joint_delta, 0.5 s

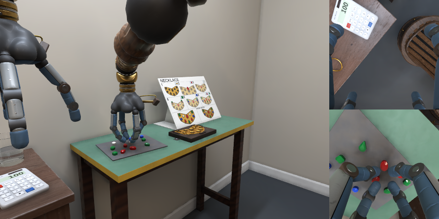R joints -53 47 87 77 -47 -82 -112, 696 -148 56, 0 0 -100, 5 100 0, 29, tips 0 -24 179, 24 0 178, 0 24 178, -24 0 178. L joints 72 50 -105 130 49 -105 148, 469 220 223, 0 0 -100, 0 -100 0, 195, tips 0 110 179, 110 0 179, 0 -110 179, -110 0 179. Torso joints 527. Camera -4 240 323, 76 -62 -20, -63 -78 0

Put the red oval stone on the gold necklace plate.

R504475504478520523497501t500500500i501500500m500500500r500500500 L500500501500501500500500
